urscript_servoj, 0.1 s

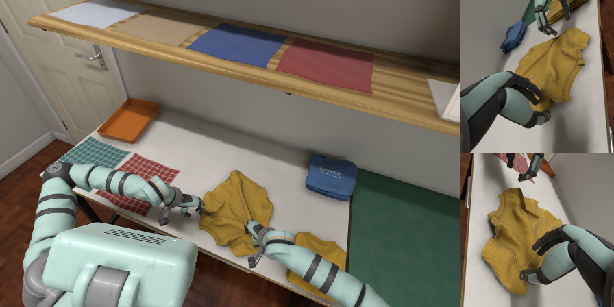R joints 78 76 -63 134 80 -63 56, 461 -128 864, 3 2 -100, 71 70 4, 39, tips 12 13 105, 18 65 105, 3 65 105. L joints 82 69 -63 132 85 -72 63, 457 94 876, 0 0 -100, -71 71 0, 24, tips 13 -25 103, 18 -66 105, 4 -58 104. Torso joints 145. Base. Camera 118 -149 1641, 64 22 -74, 38 -92 5
servoj([1.3658, 1.3330, -1.1031, 2.3303, 1.3990, -1.0916, 0.9854]) # right
rq_move(133) # right
set_thumb([0.012, 0.013, 0.105]) # right
set_index([0.018, 0.065, 0.105]) # right
set_middle([0.003, 0.065, 0.105]) # right
servoj([1.4394, 1.2006, -1.0913, 2.3034, 1.4771, -1.2508, 1.0933]) # left
rq_move(178) # left
set_thumb([0.013, -0.025, 0.103]) # left
set_index([0.018, -0.066, 0.105]) # left
set_middle([0.004, -0.058, 0.104]) # left
set_torso([0.145])
set_base([0.000, 0.000, 0.0000])

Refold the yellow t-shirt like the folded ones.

servoj([1.4180, 1.3057, -1.1389, 2.3793, 1.3344, -1.1948, 1.2302]) # right
set_middle([0.003, 0.064, 0.105]) # right
servoj([1.4537, 1.1551, -1.0908, 2.1781, 1.5818, -1.1672, 0.8034]) # left
rq_move(149) # left
set_thumb([0.013, -0.016, 0.104]) # left
set_index([0.018, -0.063, 0.105]) # left
set_middle([0.004, -0.062, 0.105]) # left
set_torso([0.144])
set_base([0.000, 0.000, 0.0002])
